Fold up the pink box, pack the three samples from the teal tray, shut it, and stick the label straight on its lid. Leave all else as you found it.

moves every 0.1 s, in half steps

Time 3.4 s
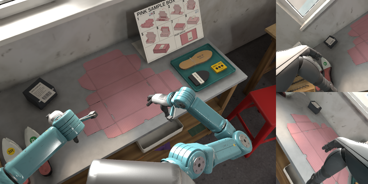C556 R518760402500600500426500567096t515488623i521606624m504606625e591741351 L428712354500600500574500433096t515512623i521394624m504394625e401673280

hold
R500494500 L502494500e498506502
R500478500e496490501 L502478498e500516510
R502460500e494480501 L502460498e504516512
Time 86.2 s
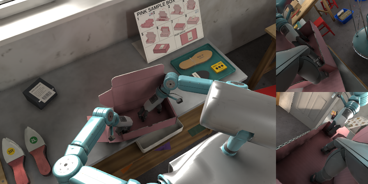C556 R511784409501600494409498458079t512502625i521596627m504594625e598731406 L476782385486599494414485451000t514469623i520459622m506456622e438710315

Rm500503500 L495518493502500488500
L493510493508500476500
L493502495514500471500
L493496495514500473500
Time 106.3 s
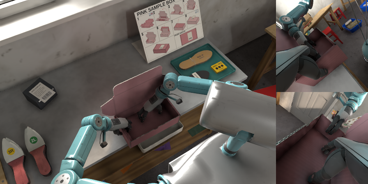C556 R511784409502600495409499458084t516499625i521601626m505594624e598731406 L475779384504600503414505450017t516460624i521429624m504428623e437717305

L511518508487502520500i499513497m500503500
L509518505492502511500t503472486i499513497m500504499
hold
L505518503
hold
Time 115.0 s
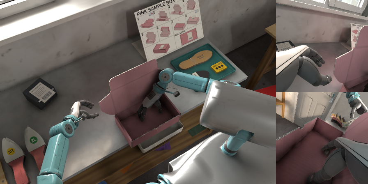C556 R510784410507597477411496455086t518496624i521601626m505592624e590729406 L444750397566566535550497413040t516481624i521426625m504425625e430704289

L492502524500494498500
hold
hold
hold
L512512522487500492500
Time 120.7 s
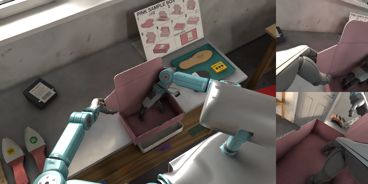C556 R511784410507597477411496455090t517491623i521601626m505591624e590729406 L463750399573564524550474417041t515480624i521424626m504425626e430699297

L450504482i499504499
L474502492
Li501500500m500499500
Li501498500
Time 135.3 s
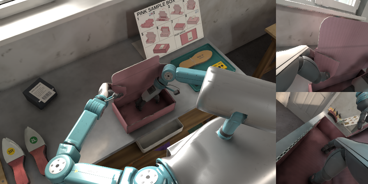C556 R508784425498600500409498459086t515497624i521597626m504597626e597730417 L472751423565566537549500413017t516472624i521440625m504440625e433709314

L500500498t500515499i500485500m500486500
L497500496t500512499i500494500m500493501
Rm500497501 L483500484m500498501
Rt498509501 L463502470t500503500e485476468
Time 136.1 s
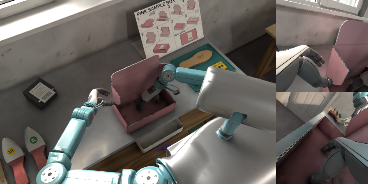C556 R508784424498600500409498459086t515497624i521597626m504598625e597730418 L459751414565566537549500413045t515485624i521425625m504425625e429703305

L457500485
Rm500496501 Lt500498500
hold
hold
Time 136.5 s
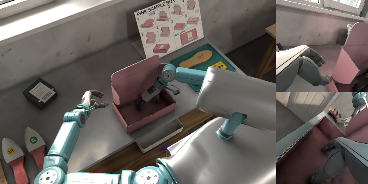C556 R508784424498600500409498459086t515497624i521597626m504597625e597731417 L454751411565566537549500413040t515481624i521425625m504425625e429703302

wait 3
L500504502
hold
L498502502
hold
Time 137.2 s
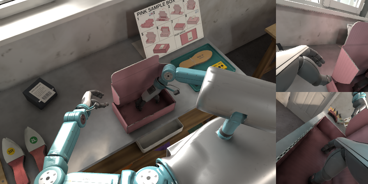C556 R508784424498600500409498459086t515497624i521597626m504597625e597731417 L454751411565566537549500413040t515481624i521425625m504425625e429703303

Rm501495501
R504510501t500509501i500497500m500494501 L490502485
R502490502t500507500i500496500m500494500 L467502443
R504456501504498501500t500505500m500495500 L455502410501506506500
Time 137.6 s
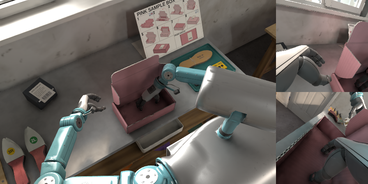C556 R508783425499600500409499459075t515503625i521594626m504593626e597730418 L449751404565567537549500413040t515481624i521425625m504425625e429702297

R512410500518500509500i500499500m500500499 L477496408505522521500
R531392503524506512500i500498500m500499500 L506494422508538535500
R553404512518518511500 L519494430507546541500
R570430517505532505500 L521496432507548543500
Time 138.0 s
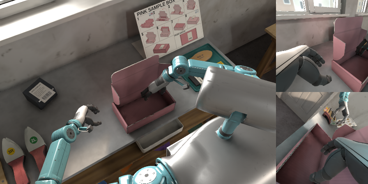C556 R516763427492599514406497466074t515502624i521592626m504592625e609725422 L450750387554580524523514404040t515481624i521426625m504425625e429700283

R587458523492546499500 L521496432507548543500
R598476529483556495500 L523496431507548543500
R602484532479560493500e595472487 L523496431507548543500
R601486537479562495500 L523498429507548543500
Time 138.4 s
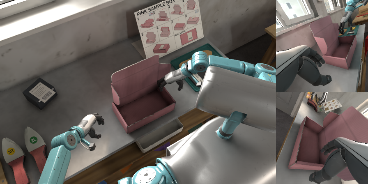C556 R536757432499600504400498507074t515502624i521591626m504591625e629720421 L454750372533593514483521404040t515481624i521426625m504425625e431695274

R599492547488562498500 L523498429507548543500
R596502558494564499500 L521498440506540536500
R596506566498564498500 L511500468501522520500
R585508578500558498500
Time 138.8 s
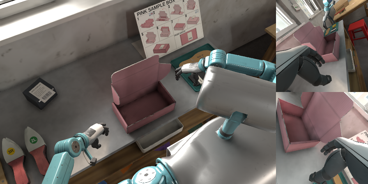C556 R557757445500600500414500551074t515502624i521591626m504591625e646714415 L456750362515598512458517411040t515481624i521426625m504425625e433690266

R562510599500546500500
R543512617500536500500
R534512624500530500500
R532512624500528498500 L500500500
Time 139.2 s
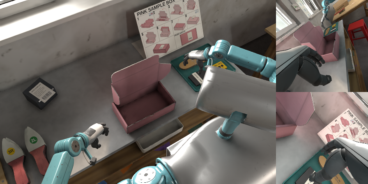C556 R566759469500600499430500571074t515502624i521591626m504591625e647712415 L456750362515598511458517411040t515481624i521426625m504425625e433690267

R532512624502528500500
R532512624502530500500
R534512624502530500500
R527510605502524498500
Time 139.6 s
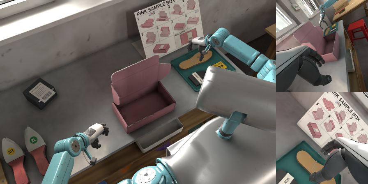C556 R574762495499600499447501585074t515502624i521591626m504591625e637715420 L456750362515598511458517411040t515481624i521426625m504425625e433690267

R513506559
R503500518502504500500
hold
R498500500502500500500
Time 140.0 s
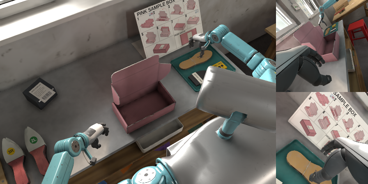C556 R575762499500600499450500587074t515502624i521591626m504591625e632715422 L456750362515598512458517411040t515481624i521425625m504425625e433690267

hold
hold
R498500498
L500498498
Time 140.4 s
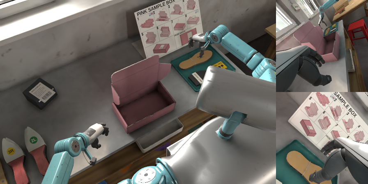C556 R575762499500600500450500587074t515502624i521591626m504591625e632715422 L456750362515598511458517411040t515481624i521426625m504425625e433690267

R498500500
hold
hold
hold
R500544498
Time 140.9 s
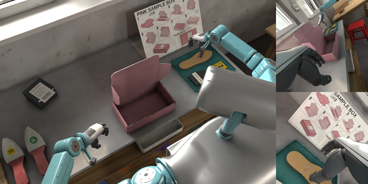C556 R575762499500600500450500587074t515502624i521591626m504591625e632715422 L456750361515598511458517411040t515481624i521426625m504425625e433690266

R502584498e491524491
R502586498
R502560500
R500548500
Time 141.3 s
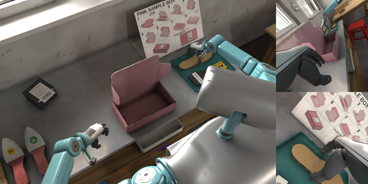C556 R575778499500600500450500586074t515502624i521591626m504591625e629720421 L456750361515598511458517411040t515481624i521426625m504425625e433690266

R502544500
R500528500
R500510500
hold
hold
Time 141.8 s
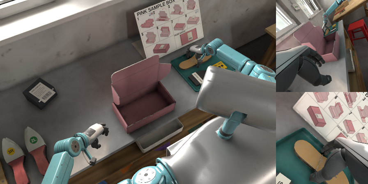C556 R575783499500600500450500586074t515502624i521591626m504591625e627722420 L456750361515598511458517411040t515481624i521426625m504425625e433690266

hold
hold
R502500500
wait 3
Rt500506500i500496500m500494500
Rt500511500i500490500m500489500
Rt500512500i500489500m500488500
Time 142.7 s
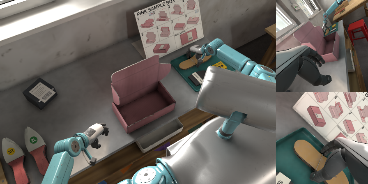C556 R575783499500600500450500587069t515505624i521589626m504589625e628722420 L456750361515598511458517411040t515481624i521425625m504425625e433690266

Rt500511500i500489500m500488500
Rt500502500i501500500m500499500
Rt501510499i500497499m500498499
Rt501518498i500493499m500496498
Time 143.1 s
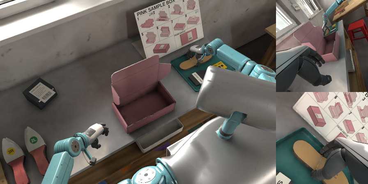C556 R575783499500600500450500587056t516511624i521582625m504583626e628722420 L456750361515598511458517411040t515481624i521426625m504425625e433690266

Rt501520498i499490499m500494499
Rt500521497i500487498m500490498
hold
Ri500486499
Ri500487499
hold
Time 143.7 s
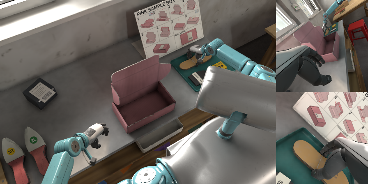C556 R575783499500600500450500587055t515512624i521581625m504582625e628722420 L456750361515598511458517411040t515481624i521425625m504425625e433690266

R502492498
R504456489500502500500
R510418474500506500500
R521412442500514500500
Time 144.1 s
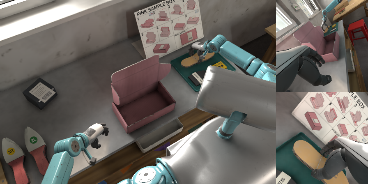C556 R577772495500600500453500588055t515512624i521581625m504582625e633719419 L456750362515598511458517411040t515481624i521426625m504425625e433690266

R529432412500520500500
R520450396500522500500
R501460391498522500500
R474472389498520500500e526488488
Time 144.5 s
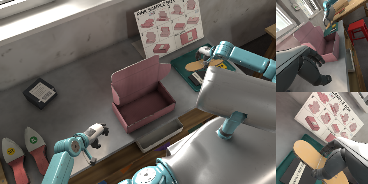C556 R579762474500600501467499594055t515512624i521581625m504582625e649713413 L456750361515598511458517411040t515481624i521426625m504425625e433690266

R452482388498520500500e498508498
R442486388498518500500
R438486388498518500500
R429490396498514498500
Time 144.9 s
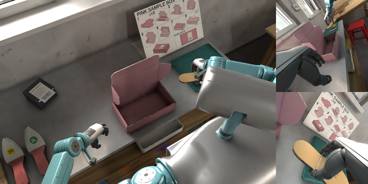C556 R567758450500600501480499598055t515512624i521581625m504582625e646718413 L456750361515598511458517411040t515481624i521426625m504425625e433690266

R416492408498510498500
R403498422498506498500e388556520
R392500434e377546516
R387500439e372538508
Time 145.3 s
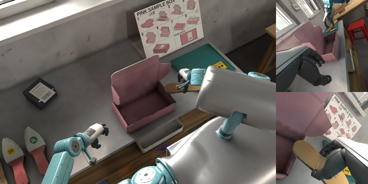C556 R546758435500600500484500599055t515512624i521581625m504582625e624729416 L456750362515598511458517411040t515481624i521425625m504425625e433690266

R387500439e370532498
R389502439e373524490
R389502439e378508487
R389500439e383484490
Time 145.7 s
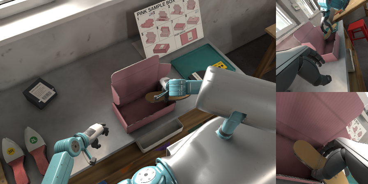C556 R523758422501600500484500599055t515512624i521581625m504582625e597734415 L456750362515598511458517411040t515481624i521426625m504425625e433690266

R388500443e387470490
R385504450e389454491
R390506459e399450488
R431504477e440468489
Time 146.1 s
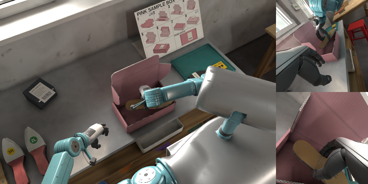C556 R500759412501600500483500599055t515512624i521581625m504582625e573725413 L456750361515598511458517411040t515481624i521425625m504425625e433690266

R474502492
R498500500
hold
R502500500500500502500
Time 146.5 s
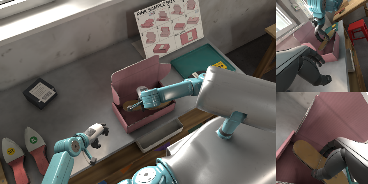C556 R498759412500600500483500599055t515512624i521581625m504582625e570724412 L456750362515598511458517411040t515481624i521426625m504425625e433690266

hold
hold
R486514527500502500500
R473530547500506500500
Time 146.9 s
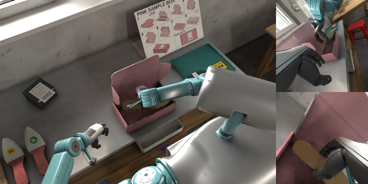C556 R497761415500600500485500599055t515512624i521581625m504582625e570724412 L456750361515598511458517411040t515481624i521426625m504425625e433690266

R478550538
R492568513
R500578500 L502500500
R500574498e506522487
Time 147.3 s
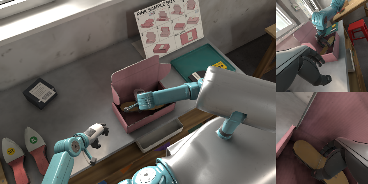C556 R495775418500600500486500599055t515512624i521581625m504582625e570728409 L456750361515598511458517411040t515481624i521426625m504425625e433690266

R500554500
R500530500
R500520500
R500516498
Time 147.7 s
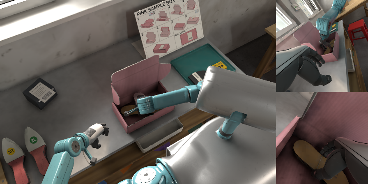C556 R495782418500600500486500599055t515512624i521581625m504582625e571730407 L456750361515598511458517411040t515481624i521426625m504425625e433690266

R500510500
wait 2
R500500500
hold
Rt501510499i499494499m501495499
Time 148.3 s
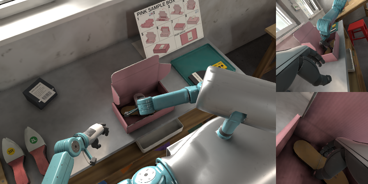C556 R495783418500600500486500599055t515512624i521581625m504582625e571730407 L456750361515598511458517411040t515481624i521426625m504425625e433690266

Rt499500500i500499500m500499500
Rt500499500i500501500m500501500
Rt500499500i500502500m500502500
Rt500499500i500503500m500503500
Rt500498500i500503500m500503500
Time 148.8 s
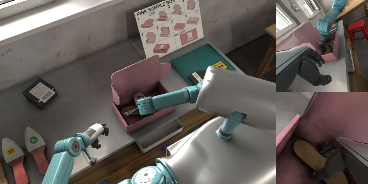C556 R495783418500600500486500599060t515510624i521584625m504585625e571730407 L456750361515598511458517411040t515481624i521426625m504425625e433690266

Rt500494500i500505500m500505500
Rt500496500m500503500
hold
hold
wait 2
